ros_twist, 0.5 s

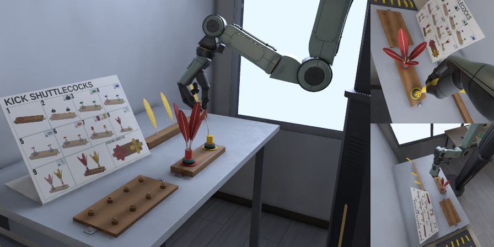R 357 284 1016, -15 -28 -95, 44 84 -32, 0, tips 20 45 149, 31 62 151, 8 62 150, -13 50 74. Base. Camera -632 945 1344, 81 -49 -31, -52 -85 1

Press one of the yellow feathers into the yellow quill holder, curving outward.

twist: {linear: {x: 0.000, y: 0.001, z: -0.016}, angular: {x: 0.00, y: 0.00, z: 0.00}}
gripper: {position: 0.000}
thumb: {thumb_x: 0.000, thumb_y: 0.000, thumb_z: 0.000}
index: {index_x: 0.000, index_y: 0.000, index_z: 0.000}
middle: {middle_x: 0.000, middle_y: 0.000, middle_z: 0.000}
ring: {ring_x: 0.000, ring_y: 0.000, ring_z: 0.000}
cmd_vel: {linear: {x: 0.000, y: 0.000}, angular: {z: 0.000}}
